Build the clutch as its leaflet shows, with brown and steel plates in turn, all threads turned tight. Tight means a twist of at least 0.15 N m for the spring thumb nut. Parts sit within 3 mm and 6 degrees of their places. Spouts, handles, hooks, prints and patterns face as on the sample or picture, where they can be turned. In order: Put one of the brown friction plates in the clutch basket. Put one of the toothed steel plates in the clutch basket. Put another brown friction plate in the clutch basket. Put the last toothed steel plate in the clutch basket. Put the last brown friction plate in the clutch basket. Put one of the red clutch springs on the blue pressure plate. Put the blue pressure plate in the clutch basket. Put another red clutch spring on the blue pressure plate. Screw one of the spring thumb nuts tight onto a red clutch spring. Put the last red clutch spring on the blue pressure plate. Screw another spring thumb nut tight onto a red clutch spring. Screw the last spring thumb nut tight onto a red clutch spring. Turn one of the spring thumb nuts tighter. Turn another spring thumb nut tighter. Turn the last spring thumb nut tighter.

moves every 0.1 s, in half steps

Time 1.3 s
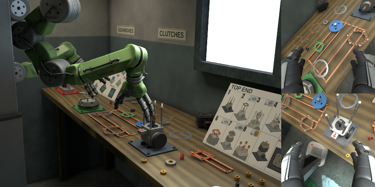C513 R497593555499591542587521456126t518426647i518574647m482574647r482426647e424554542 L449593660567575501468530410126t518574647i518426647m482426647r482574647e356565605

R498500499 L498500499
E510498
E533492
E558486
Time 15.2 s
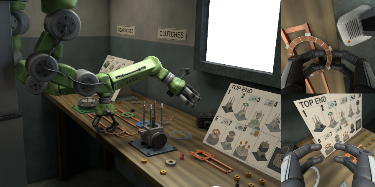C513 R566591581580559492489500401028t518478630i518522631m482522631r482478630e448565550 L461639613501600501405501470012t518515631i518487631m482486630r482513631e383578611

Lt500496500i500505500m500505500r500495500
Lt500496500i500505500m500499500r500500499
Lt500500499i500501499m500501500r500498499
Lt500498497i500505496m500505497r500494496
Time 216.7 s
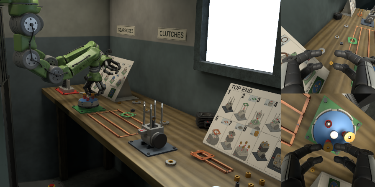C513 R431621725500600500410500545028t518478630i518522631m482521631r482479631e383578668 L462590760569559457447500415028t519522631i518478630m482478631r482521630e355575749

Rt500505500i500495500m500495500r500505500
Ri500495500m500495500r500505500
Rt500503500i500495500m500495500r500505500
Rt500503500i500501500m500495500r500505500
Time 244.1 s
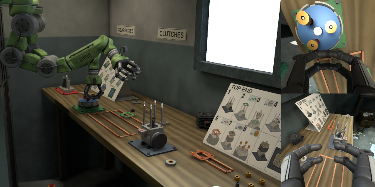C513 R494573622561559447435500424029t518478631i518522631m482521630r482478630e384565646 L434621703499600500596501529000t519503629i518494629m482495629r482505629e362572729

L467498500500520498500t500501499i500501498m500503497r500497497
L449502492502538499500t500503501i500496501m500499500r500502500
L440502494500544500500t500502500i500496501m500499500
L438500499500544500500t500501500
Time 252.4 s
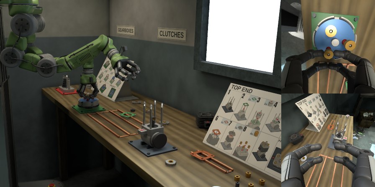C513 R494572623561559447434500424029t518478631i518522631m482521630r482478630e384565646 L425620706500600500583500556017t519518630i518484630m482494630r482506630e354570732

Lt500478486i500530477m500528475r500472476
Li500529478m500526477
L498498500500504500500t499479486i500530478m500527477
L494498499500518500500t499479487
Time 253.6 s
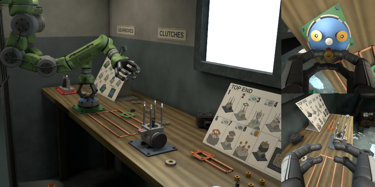C513 R494572623561559447435500424029t518478631i518522631m482521630r482478630e384565646 L423620706500600500600500498013t519515631i518486629m482495629r482505629e352573733

hold
hold
hold
L493500496500516500500
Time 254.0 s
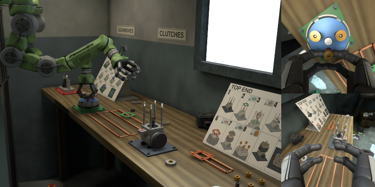C513 R494572623561559447435500424029t518478631i518522631m482521630r482478630e384565646 L423620706501600500600499496013t520514631i518486630m482495629r482505629e352574733

L491500496500532500500
L491500496500540502500
L491500496500540502500
L488500497500540500500
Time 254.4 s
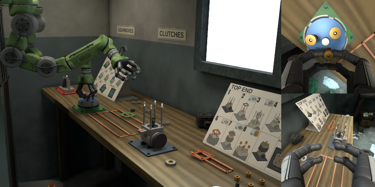C513 R494572623561559447434500424029t518478631i518522631m482521630r482478630e384565646 L422620706500600500595500469013t520514631i518486630m482495629r482505629e351574733

L488500497500536500500
L491500496500524500500
hold
hold
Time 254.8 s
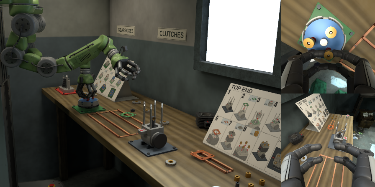C513 R494572623561559447434500424029t518478631i518522631m482521630r482478630e384565646 L421620706500600500590500457013t520515631i518486630m482495629r482505629e350575733

Lt499484488i501523485m500522483r500478483
Lt499494496i500509496m500509495r500491495
Lt500501500i500501500m500501500r500499500
Lt500501500i500499500m500499500r500501500
Lt500501500i500499500m500499500r500502500
Lt500501499i500499500m500498499r500502499
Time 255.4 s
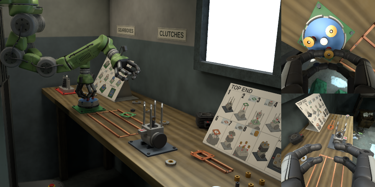C513 R493572623561559447434500424029t518478631i518522631m482521630r482478630e384565646 L421620706500600500590500456018t520518632i518484630m482493630r482507630e350575733

Lt500503499i500495500m500493500r500506500
Lt499507498i500489499m500486500r500513500
Lt499506499i500489500r500513501
Lt499501500i500495500m500491501
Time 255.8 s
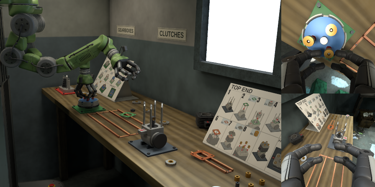C513 R493572623561559447434500424029t518478631i518522631m482521630r482478630e384565646 L420621705500600500590500456033t519524630i518475630m482482630r482517630e350575733

Li500501501
Li500504500
Li500504500m500499500
Lt500499500
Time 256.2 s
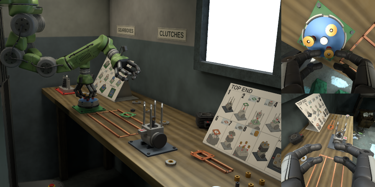C513 R494572623561559447434500424029t518478631i518522631m482521630r482478630e384565646 L420621706500600500590500456029t518523630i518477631m482478631r482522630e350575733

hold
hold
L498480501
L500462502500498500500
L505448505499486498500e507480498
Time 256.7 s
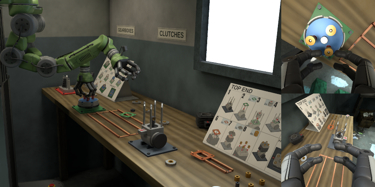C513 R494572623561559447434500424029t518478631i518522631m482521630r482478630e384565646 L421617706500600500590500457028t518522630i518478630m482478631r482522630e351574733

L512448509495468495500
L525458516489444493500
L532476522485426492500
L535486525482416491500
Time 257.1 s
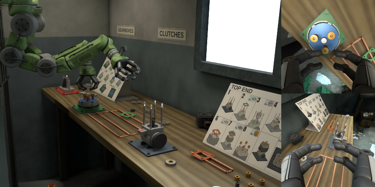C513 R494572623561559447435500424029t518478631i518522631m482521630r482478630e384565646 L426609708506600494599494492028t518522630i518478630m482478631r482522630e352570734

R495500505502498500500 L536486523479416493500
R478508523502496509500 L535486525477416494500
R458518545500492518500 L535484525476416496500
R440528570500486527500e475500508 L535484525473416500500
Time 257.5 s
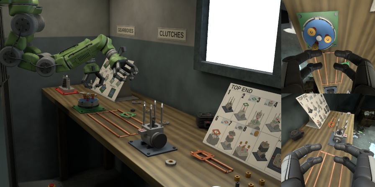C513 R490575627559563449437496422029t518478631i518522631m482521630r482478630e382564646 L434606713516598485586494551028t518522630i518478630m482478631r482522630e352569736

R425534587502482533500e477510511 L536486523471418501500e503494505
R419540595504480536500e477512511 L536488523468420503500e504500509
R418542597505478536500e479508509 L536486523466420504500e506506508
R418542597505476536500e481504510 L536486523466422506500
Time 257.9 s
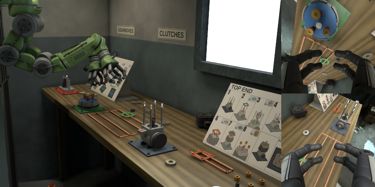C513 R474583646549576458451485414029t518478631i518522631m482521630r482478630e376566648 L442603718525593475543512589028t518522630i518478630m482478631r482522630e353569737

R418542597507476537500e484498508 L536486523463422507500
R416542597508474535500e486498507 L536486523460424511500
R416542597510474535500e488502507 L536486523458424512500
R416544597510474533500 L536486523457426514500e512498509
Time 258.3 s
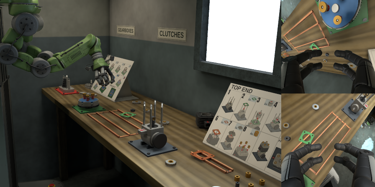C513 R457592666536588470472479406029t518478631i518522631m482521630r482478630e373567650 L450600722534588466489540591028t518522630i518478630m482478631r482522630e354567739

R418542597513474532500 L536486523457426516500
R416544597513474532500 L536486523454428518500
R416542597514474528500 L536486521452430519500
R416540599514478526500 L536486523450432521500
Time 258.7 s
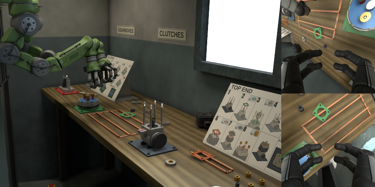C513 R440601687521596482494483402029t518478631i518522631m482521630r482478630e370566651 L458597727543580459443560556028t518522630i518478630m482478631r482522630e357566741

R416538599515482524500 L536486523447434522500
R416534599515488522500 L536486523447436524500
R419532595516492518500 L538486522446438526500
R428528585515496516500 L536486521444440527500
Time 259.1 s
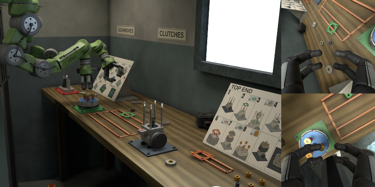C513 R423608707508599493505492400029t518478631i518522631m482521630r482478630e370568655 L466595731550571451418558500028t518522630i518478630m482478631r482522630e361563744

R437522571513498514500 L536486523442442527500
R452516554510498511500 L536486521441444529500
R466510539508500508500 L534486521443448529500
R483506520 L529488517448456526500
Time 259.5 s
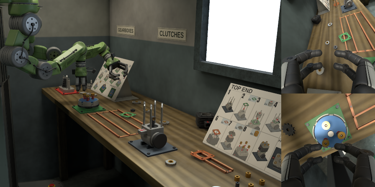C513 R412612719501600499507499400029t518478631i518522631m482521630r482478630e371572658 L474592736557561445420528448028t518522630i518478630m482478631r482522630e365561747

L523490514455466522500
L518492511467474517500
L513494507477482511500
L506496501488490507500
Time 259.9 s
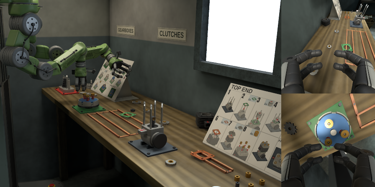C513 R412613720500600500506500400029t518478631i518522631m482521630r482478630e371572659 L479590739561554442430502429028t518522630i518478630m482478631r482522630e368559749

hold
hold
hold
hold
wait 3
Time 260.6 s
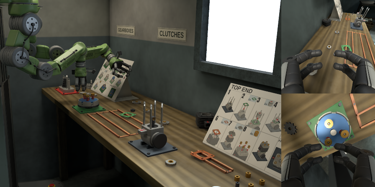C513 R412613720500600500506500400029t518478631i518522631m482521630r482478630e371572659 L479590739561554442431500427028t518522630i518478630m482478631r482522630e368559749

R500518498
R500534498
R499536498 L499498498
R499528498
